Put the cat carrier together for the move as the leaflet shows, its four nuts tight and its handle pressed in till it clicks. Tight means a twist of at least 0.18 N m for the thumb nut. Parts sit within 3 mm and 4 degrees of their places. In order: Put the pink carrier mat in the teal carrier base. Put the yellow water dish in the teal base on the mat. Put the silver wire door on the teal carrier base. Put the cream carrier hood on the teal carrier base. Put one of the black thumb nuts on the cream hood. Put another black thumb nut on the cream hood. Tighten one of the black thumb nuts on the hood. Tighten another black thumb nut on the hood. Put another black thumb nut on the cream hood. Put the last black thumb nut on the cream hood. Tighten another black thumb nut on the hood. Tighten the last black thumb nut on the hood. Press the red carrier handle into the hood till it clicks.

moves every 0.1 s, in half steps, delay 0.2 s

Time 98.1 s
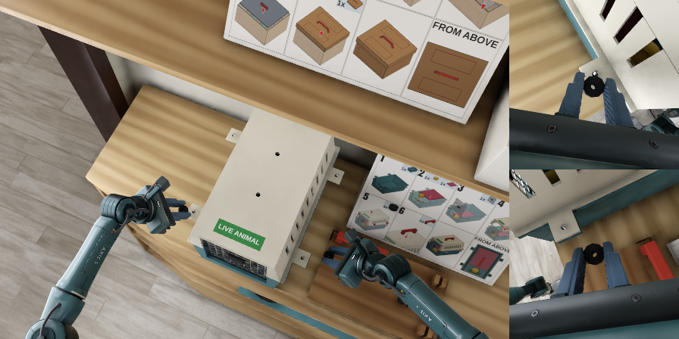C566 R539802330450579536558499581023e607737251 L451806360555579527544500410025e397761274

R478516491500498500500
R492530498500498500500
R500524500
hold
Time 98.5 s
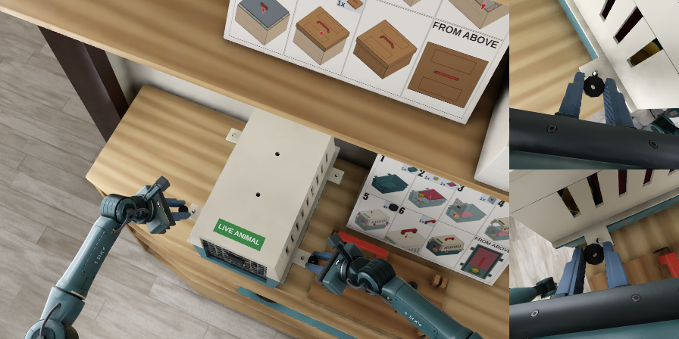C566 R531800327449579535556500583023e604735252 L451806360555579527544500410025e397761274

hold
hold
R488506514 L515504505
R479512525 L530508511
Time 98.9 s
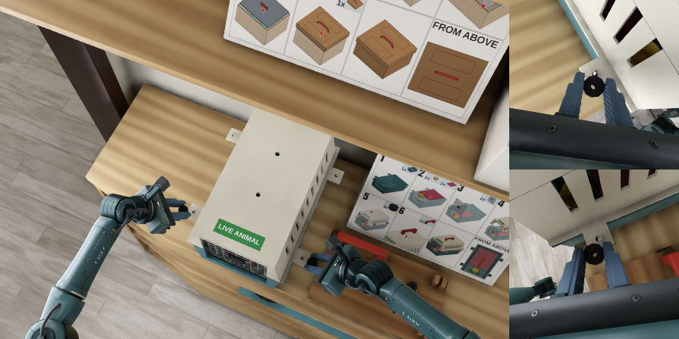C566 R531802327449579535556500583023e605736252 L451806360555579527544500410025e397761274

R478514527 L530510511
R486514520 L521510508
R493514510 L512512504
R498514504 L504514502
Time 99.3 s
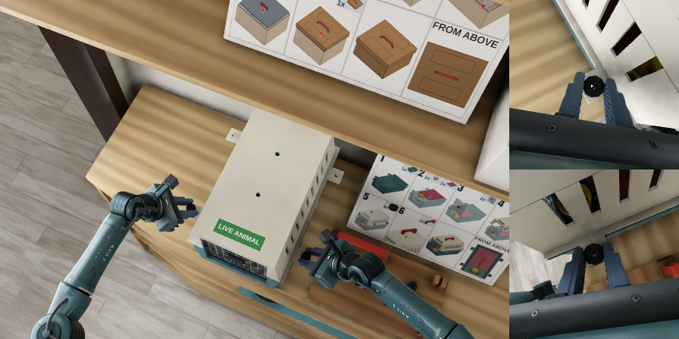C566 R527805332449579535556500583023e599740256 L457808362555579527544500410025e399763277

R497508501 L503510499
hold
R499500502 L502500501
R504500502 L501500503
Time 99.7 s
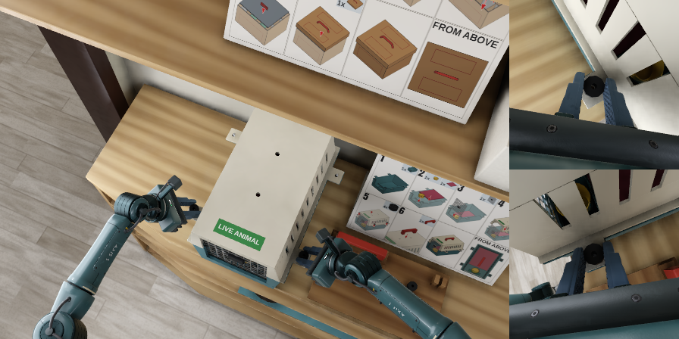C566 R527807332449579535556500583023e599741256 L457810362555579527544500410025e400763277

R504500500 L498500504
R504500497 L496500500
R502500496 L496500498
R500500496 L497500496
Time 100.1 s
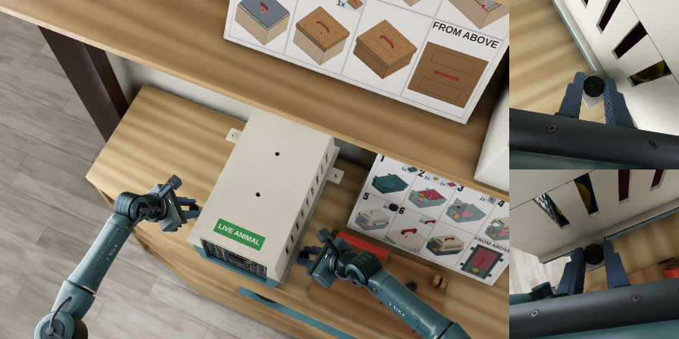C566 R527807332449579535556500583023e599741256 L457810362555579527544500410025e400763278

R497502496 L500500496
R496502498498502499500e490488502 L502500496499502502500
R500502500498516499500e484470501 L503502499499516502500
R499502502500530500500 L500504500500530500500
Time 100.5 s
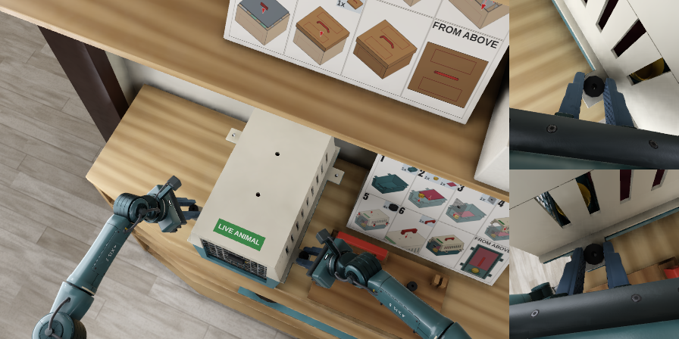C566 R527807332450579535557500582023e598740256 L457810362555579527543500410025e399763277

R502504501500536500500 L500506500501536498500
R502506501497534501500 L502504501501536498500
R503508499498520499500 L502506501500522500500
hold
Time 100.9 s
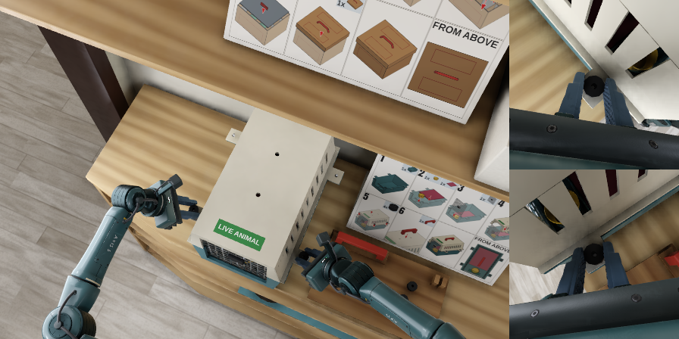C566 R527807332459578547575500566023e591728256 L457811361560579512520500402025e404766283

hold
hold
R500506500487496491511 L499504502490494515510
R501504498474488480500 L497504501479490530509
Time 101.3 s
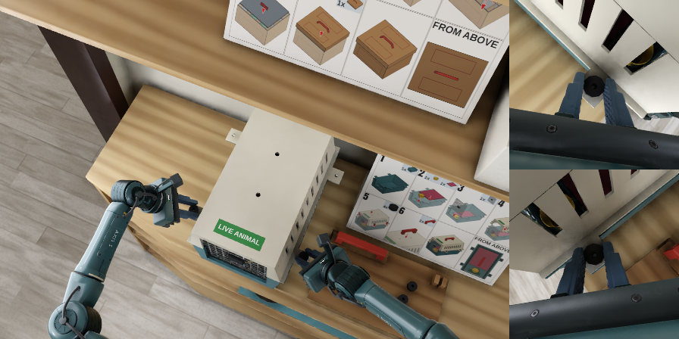C566 R527807332461578548577499564023e589726256 L457811361561579510517500401025e405766284

R502502501473478473500 L497504501470478534500
R500498500478468471500 L496500500463462533500
R499498497481452471500 L494498499456438534500
R499500497486436471500 L496500498454418535500e539480533
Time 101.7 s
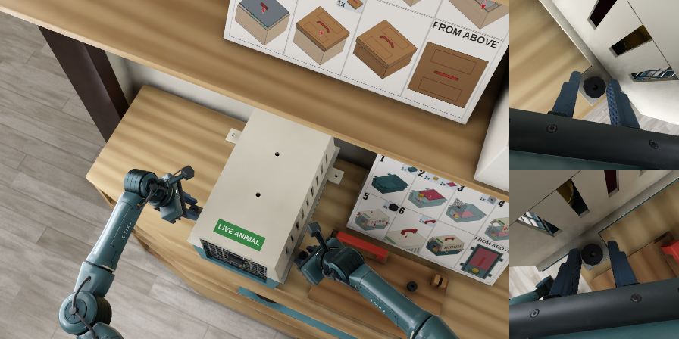C566 R527808332471591528566499575034e585733259 L457811361540592500535484407034e412765290

R501502498497432479500 L498500499460410527500
R500500500509432487500 L500498500467406517500
R500498500515432492500 L498500499471406510500
R500500500517430493500e504506502 L500502500473404509500
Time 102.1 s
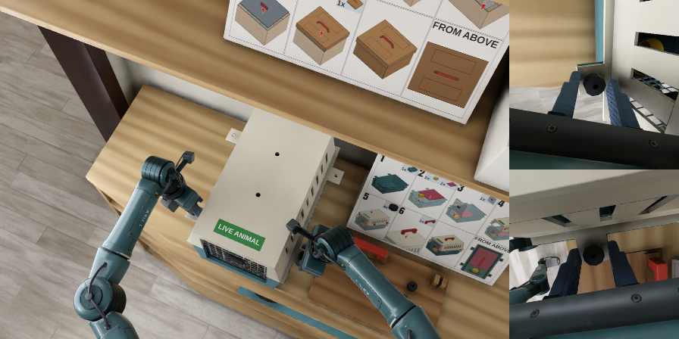C566 R527808332478597512523493597034e578740262 L456811361525596491586474456034e418762295

R502502501516432495500 L500502500473404509500
R500500500516434495500 L500500500475404510500
R500500500517432493500 L500500500474404512500
R500500500519432494500 L500500500477404511500
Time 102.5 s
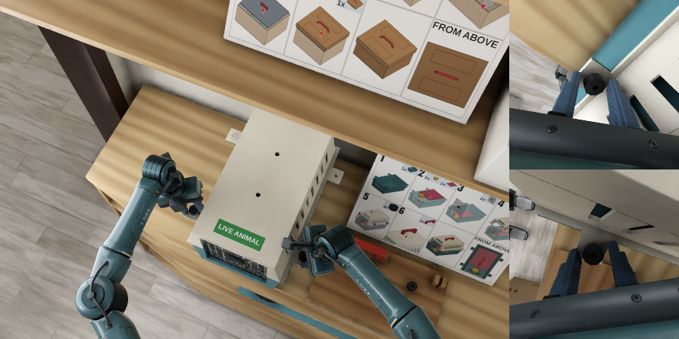C566 R527808331476596512472482594034e580742262 L456811361525596490593479529034e419762296

R500500500519432494500 L500500500478406509500
R500500500518432491500 L500500500476404508500
R500500500519434489500 L500500500476404508500
R500500500519432489500 L500500500477402506500
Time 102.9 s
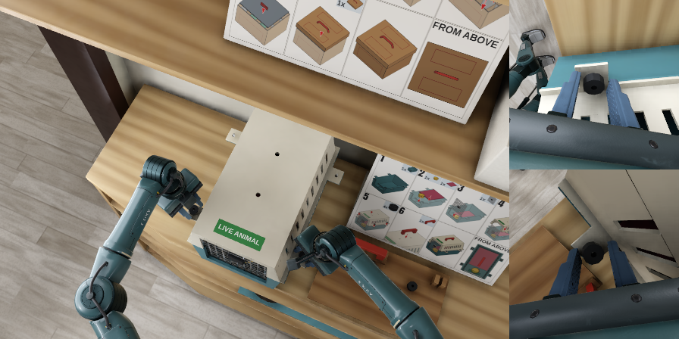C566 R527808331476596512428474564034e581744262 L456811361524597491551495586034e418762295

R500500500518432491500e503500499 L500500500477404506500
R500500500518434491500 L500500500475406505500
R500502500518434491500 L502502501473404505500
R498506499517438493500 L500504500475412505500
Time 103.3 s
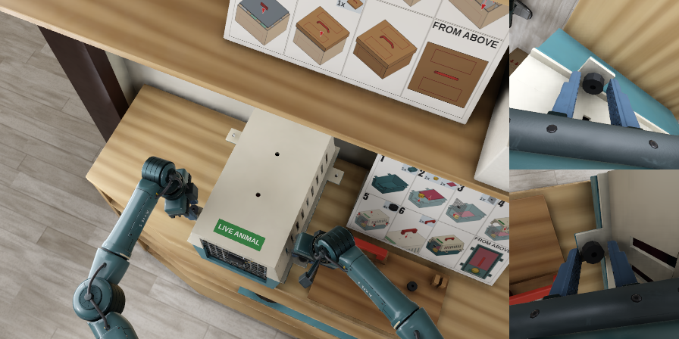C566 R527808331477596514405475516034e582744262 L456811361525596492480513597034e417761295

R500504500512460495500 L500504500485444504500
R500502500504486497500 L501502498495480502500
hold
hold
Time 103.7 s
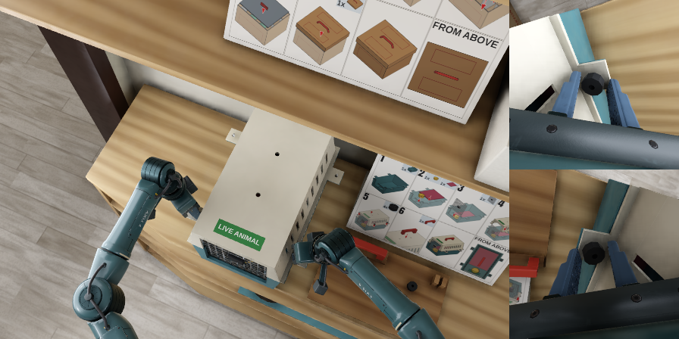C566 R527808331477596514403479485034e583746262 L456812361526596492441522578034e417762295

R500500500487546507486 L499500502513546497486
R500500500476592513500 L499500502525592495500
R500500500471606514500 L500500500530606495500
R500500500471608514500e488486501 L500502500529608492500
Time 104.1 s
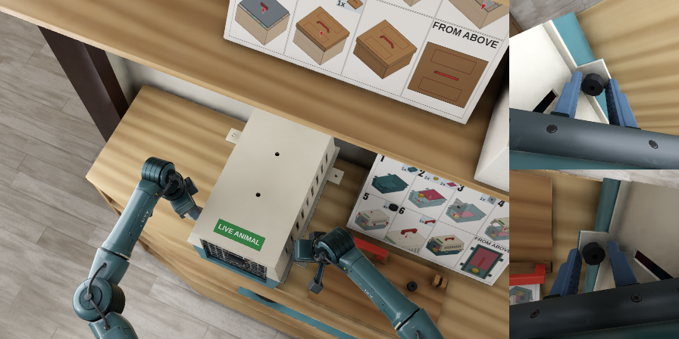C566 R527809331477596514405474519026e582745262 L456812361525596492471515594027e418762295

R500500500471608514500 L500502500526610493500
R500500500471608513494 L500500500526610493500e504492502
R502500501471608513500 L500500500527610491500
R502500501472608511500 L499498502529610487500
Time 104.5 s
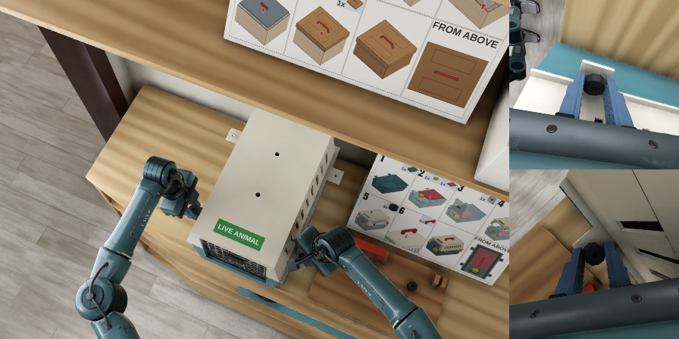C566 R527809331476596512453478586026e580743262 L456812361523597490550497587025e419762296

R500498500475608510500 L500500500529608487500
R500498500477608511500e490474497 L500500500527606487500
R500498500476608513500 L500500500529606486500
R502500501476610513500 L500500500531608487500
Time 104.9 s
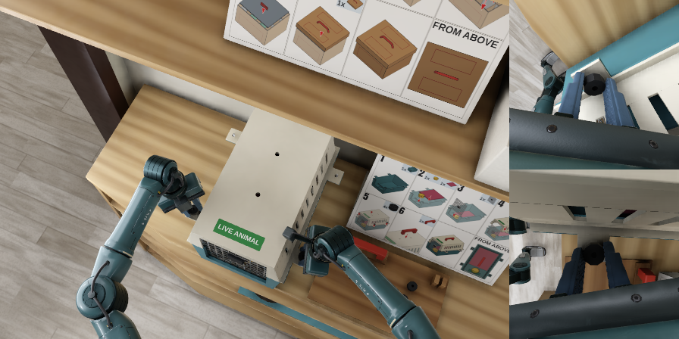C566 R527809331477597512533496594024e578739262 L456812361524597490595479521026e419762296

R502500501478610513500 L500500500533610487500
R502500501477610515500e501492498 L500500500532608489500
R502498501474608516500e506506501 L500500500532608489500
R502498501471608517500 L500500500531610491500
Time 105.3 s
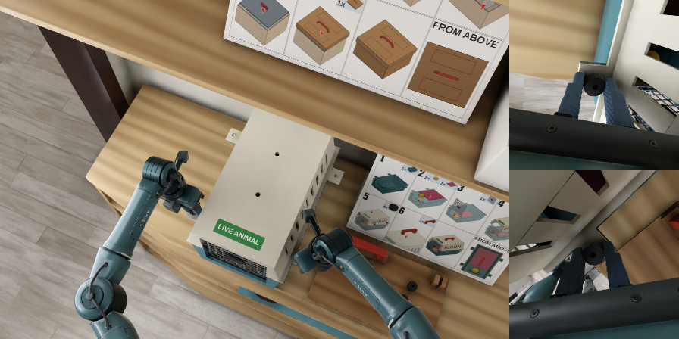C566 R527809331478596515591514540025e577736261 L456812361525596492577475441026e418762295

R502500501471608517500e502506501 L500500500530608493500
R502500501471608517500 L500500500530608495500
R502500501471608517500e504506502 L500500500528608494500
R502500501471608514500 L500500500526610493500
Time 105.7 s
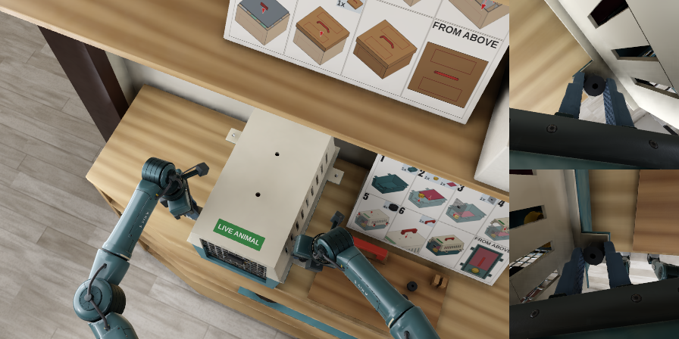C566 R527808331476596513587527459026e577737262 L456812361525597493506491401025e418763295

R502500501471608513500e499504502 L500500500527610491500
R502500501473608509500 L500498500527608491500
R502500501473610509500e497502501 L500498500528608489500
R500498500472610511500 L500498500527610487500
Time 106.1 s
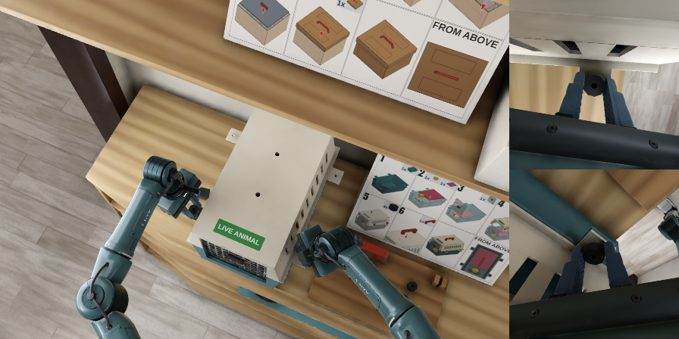C566 R527809331476596512525518405025e577737262 L456812361524597491431510428025e419763295

R500498500476610513500 L500500500529610487500
R500498500479602512500 L500500500529602487500
R500498500487564507500 L500500500518562491500
L500500500506522496500
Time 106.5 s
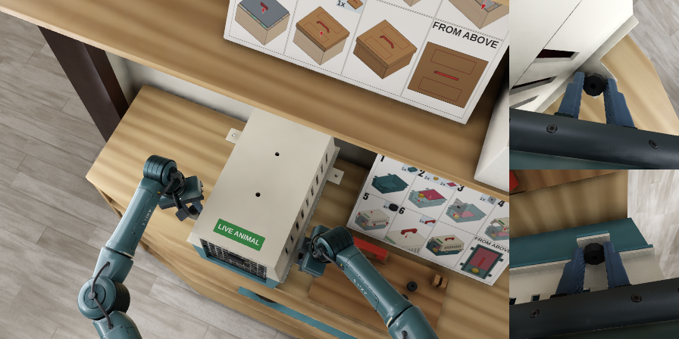C566 R527809331478597513448500415024e575735261 L456812361524596490403525502026e419764296

hold
hold
R499500502509456496510 L500500500488456505510
R499500502518412491500 L500500500475410510508
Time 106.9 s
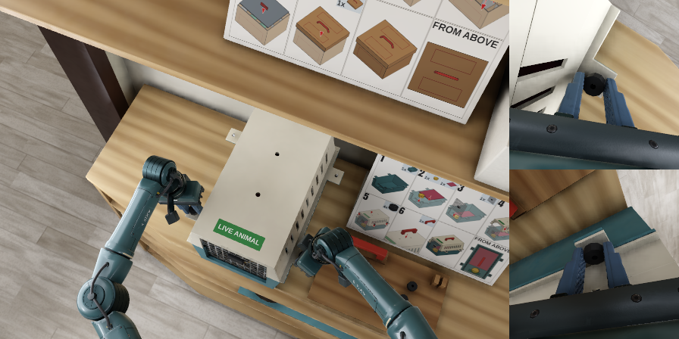C566 R527809331478597514440498420024e575734261 L456812361525596490404526512026e419764295

R500500500521396488500 L500500500472394511500
R500502500523392489500 L500502500472390511500
R500500500525394490500 L500500500474392512500
R500500500527394491500 L500500500473392509500
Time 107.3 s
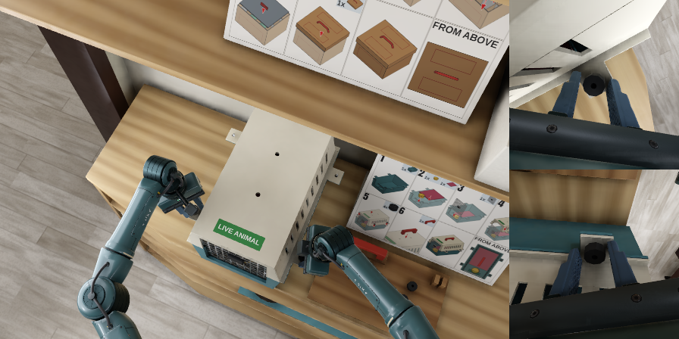C566 R527808332477597512508514401034e577739262 L456812361524597491421514441034e419764295

R498500499528394489500 L500500500474392507500
R498502499529396487500 L500500500474392507500
R500500500529396486500 L500500500472392506500e495494497
R500500500529396486500 L500500500470392505500
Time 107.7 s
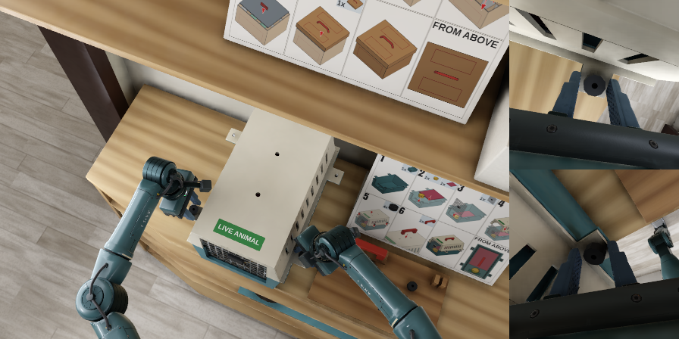C566 R527809331476596512576527441034e580742262 L456812361525597492490495401034e418764295

R500500500528394485500 L500500500470392507500
R500500500528394485500 L500500500469392509500
R500500500526396484500 L500500500469394509500
R500500500523396485500 L500500500468394511500
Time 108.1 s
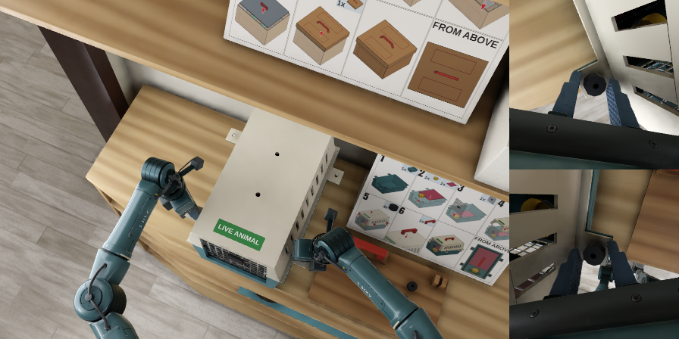C566 R527809332477596514596520519034e582744262 L456812361526596492565476428034e418763295

R500500500523394485500 L500500500468392511500
R500500500524394487500 L500500500469390513500
R500500500524394487500 L500500500471392514500
R500500500524392487500 L500500500471392513500
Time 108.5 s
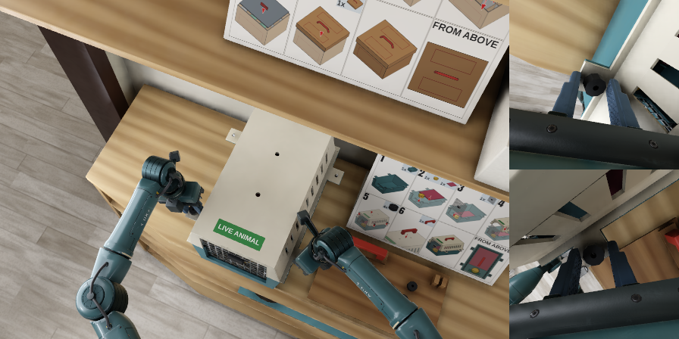C566 R527809331478597513554501584034e582747263 L456812361525596490597475504034e419763295

R499500502524392487500e498506499 L500500500472390511500
R499500502523396489500 L500500500475392510500
R500498500526394488500 L500500500475392510500e492492494
R501500498528396489500 L500500500473392509500
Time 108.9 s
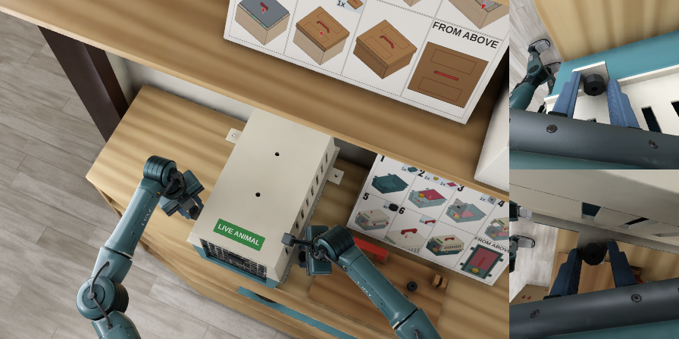C566 R527809332477597512476483596034e582749263 L456812361524597491563491577034e418763295

R500500500529394487500 L500498500472390506500
R500500500527396487500 L500500500472394506500
R498500499528396485500 L500500500470394505500
R500500500527404487500 L500500500472400506500
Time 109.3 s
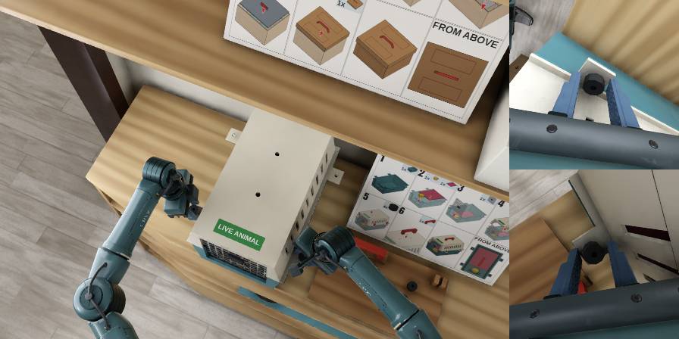C566 R527809331477596513415474545034e583751263 L456812361525597492486511598034e417762295

R502500501517438493500 L500500500482436505500
R500500500505478498500 L500500500493478501500
hold
L500500500500500500500
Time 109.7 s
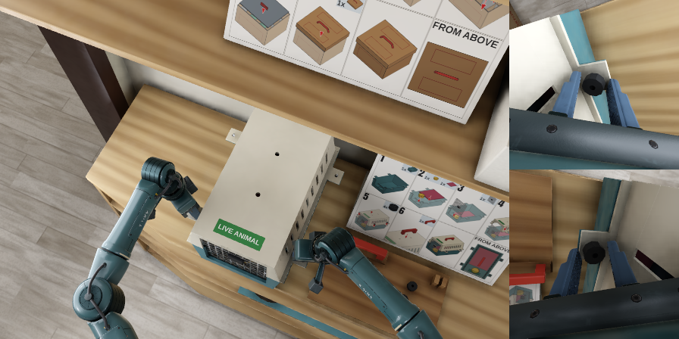C566 R527809331476596514403477498034e584752262 L456812361526596492442522578034e417762295

hold
R500500500499508502486 L500500500503508499486
R500500500488544505500 L500500500513546497500
R502500501477582511500 L500500500524586496500
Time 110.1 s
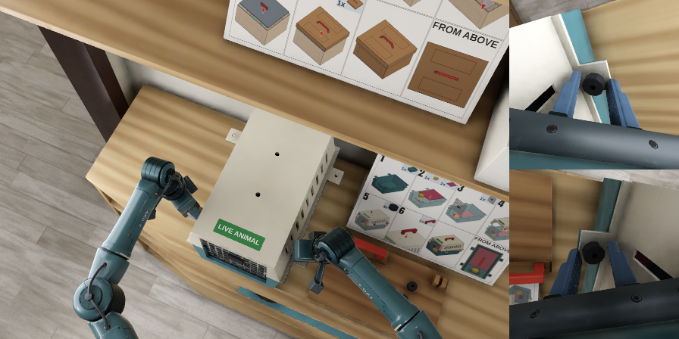C566 R527809331476596514403476500030e584752262 L456812361526596492444522580032e417762295

R499500502472602515500 L500500500530604495500
R499500502472606515500e496488500 L500502500529608492500
R499500502471604513500 L500500500527608491500
R497500501471604513500 L500500500527610491500
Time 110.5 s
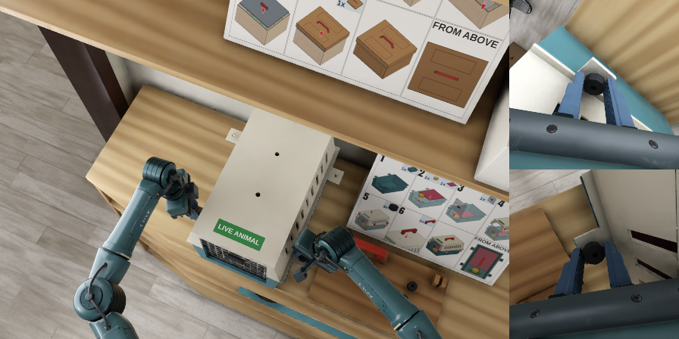C566 R527809331476596512429474566027e583751263 L456812361525597492511505599025e418762295

R497498501474606512500 L500500500527610491500
R498498499475608510500 L500498500528608489500
R499498502477606511500 L500498500529608487500e496492498
R499498502478604513500 L500500500528608485500
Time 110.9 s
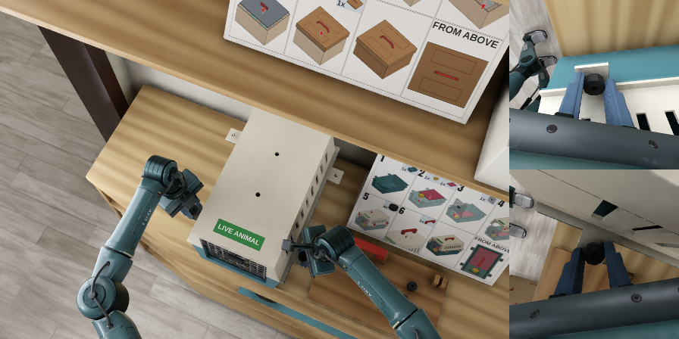C566 R527809331478597512501488599026e582749263 L456812361523597490580487558025e419763296

R499498502478606513500 L500500500529608486500
R499498502478606513500 L500500500531608487500
R499498502477606515500 L500500500533608487500
R500498500477604515500 L500500500530606488500
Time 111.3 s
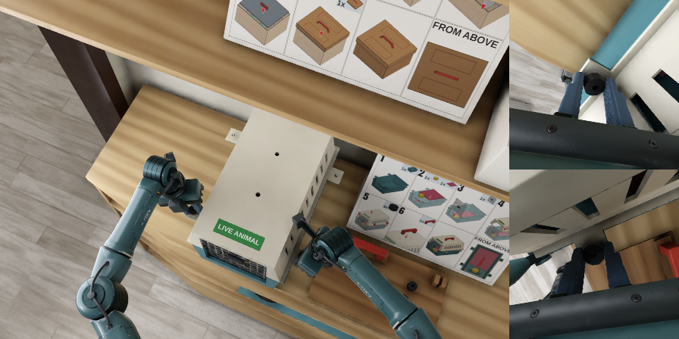C566 R527809331478597513572507569025e582746263 L456812361525596491594474478026e418762295

R500498500476606517500 L500500500532608489500
R500500500474604516500e495482497 L500500500531606491500
R500500500471604517500 L500500500530608493500
R500500500470606516500 L500500500530610495500
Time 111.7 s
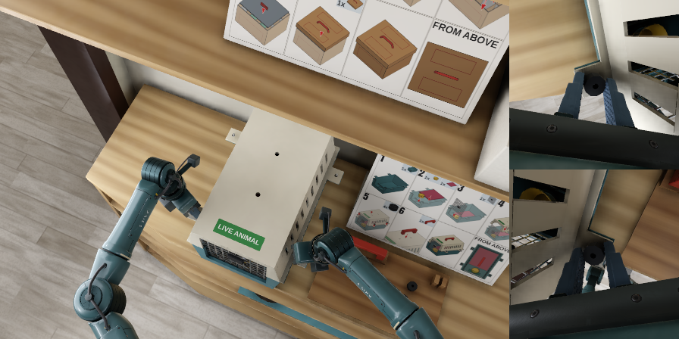C566 R527809332477596514597523496026e581743262 L456812361526596492546481413026e417763295

R500500500472606515500 L500498500528608494500
R500500500473606513500 L500498500527608491500
R500500500471606513500 L500500500527610491500
R500500500472604511500 L500500500527608491500
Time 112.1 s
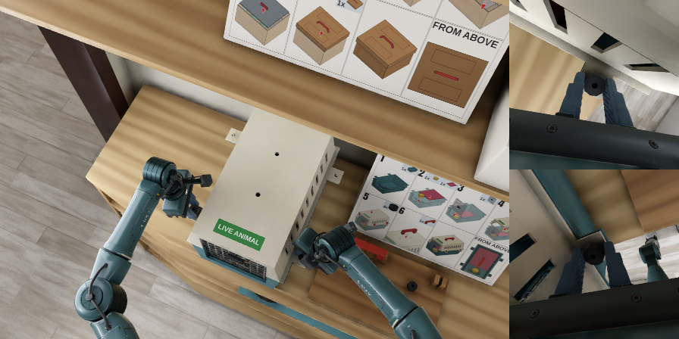C566 R527809331476596513560525424026e580741262 L456812361524597492466501406024e418763295

R500500500473604509500 L500500500528608489500
R498500499475606510500 L500500500526610488500
R500498500477604511500 L500502500527608487500
R500500500479598512500 L500500500527600487500
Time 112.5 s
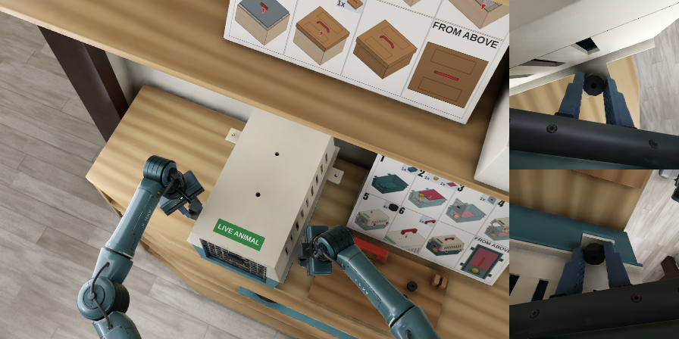C566 R527809331478597512485509402025e577738262 L456812361524597490409518462026e419764296

R500500500487560507500 L500500500518562491500
R500500500496522503500
hold
hold
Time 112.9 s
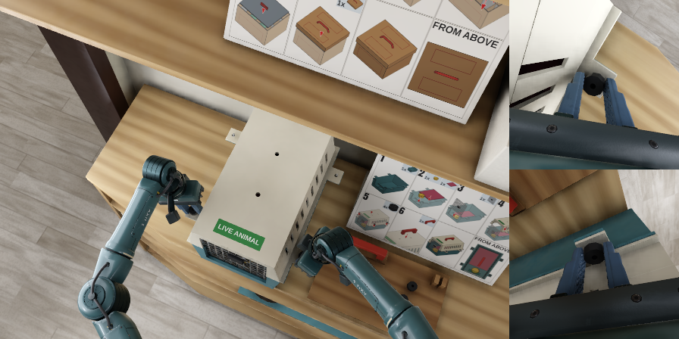C566 R527809331478597513442498419024e576736261 L456812361525596490404526511026e419764296

R499500502509456496510 L500500500488454505510
R499500502518412491500 L500502500477410511508
R500502500521396488500 L500502500472394511500e496490498
R500500500523394489500 L500500500472392511500
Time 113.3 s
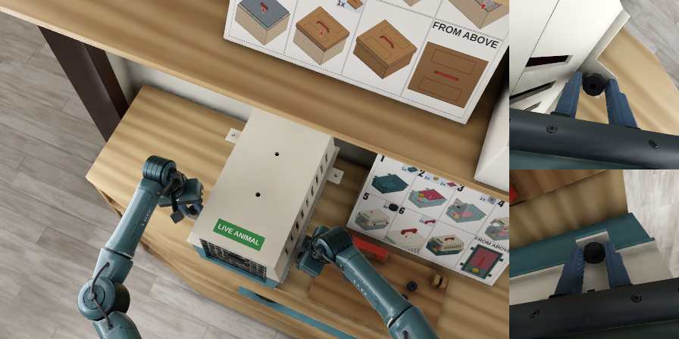C566 R527809331478597512471505405034e577738262 L456812361524597490405521477034e419764296

R500500500525394490500 L500498500475392510500
R500500500527394491500 L500500500473390509500
R500500500528394489500 L500500500473390509500
R500500500529394486500 L502500501474392507500
